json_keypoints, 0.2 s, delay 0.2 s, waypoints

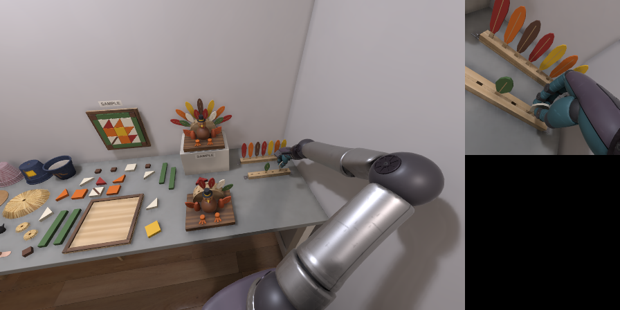R 547 -331 74, 7 -1 -100, 98 -18 7, 0, tips 15 40 124, 24 54 126, 6 54 125, -9 40 62, -21 39 56. Base. Head -20 40. Camera 22 123 681, 72 -26 -64, -34 -94 0
{"arm": {"points": [539.1, -329.2, 193.9, 537.3, -329.0, 73.5, 556.9, -332.6, 74.8], "thumb": [14.9, 39.9, 124.3], "index": [23.8, 53.6, 125.9], "middle": [5.6, 54.2, 124.8], "ring": [-9.5, 40.1, 61.8], "little": [-20.7, 39.5, 55.7]}, "base": [0.0, 0.0, 0.000], "head": [-0.342, 0.697]}

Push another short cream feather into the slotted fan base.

{"arm": {"points": [539.2, -329.7, 218.9, 537.3, -329.0, 98.5, 556.9, -332.6, 99.8], "thumb": [17.0, 55.6, 118.5], "index": [21.8, 44.5, 122.4], "middle": [5.8, 48.2, 121.7], "ring": [-9.5, 40.1, 58.8], "little": [-20.6, 40.0, 52.9]}, "base": [0.0, -0.3, 0.000], "head": [-0.339, 0.699]}
